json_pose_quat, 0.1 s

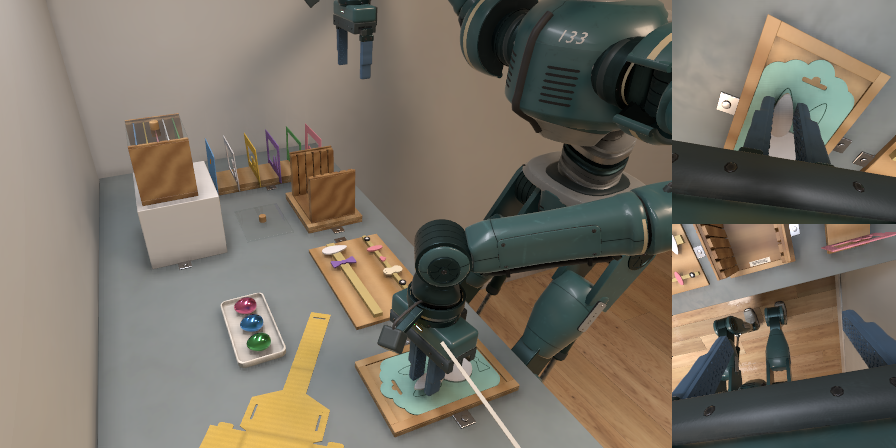R 388 -245 305, 0 0 -100, 0 -100 0, 110. L 529 338 38, 1 0 -100, 20 -98 0, 21. Base. Camera 803 723 575, -30 -79 -53, -93 36 -1
{"right": {"position": [0.388, -0.245, 0.305], "rotation": [0.000, -1.000, 0.000, 0.000], "gripper": 0.110}, "left": {"position": [0.529, 0.338, 0.038], "rotation": [0.001, 0.995, 0.099, 0.006], "gripper": 0.021}, "base": [0.000, 0.000, 0.000]}

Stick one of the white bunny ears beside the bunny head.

{"right": {"position": [0.389, -0.245, 0.304]}, "left": {"position": [0.529, 0.338, 0.036], "gripper": 0.017}}
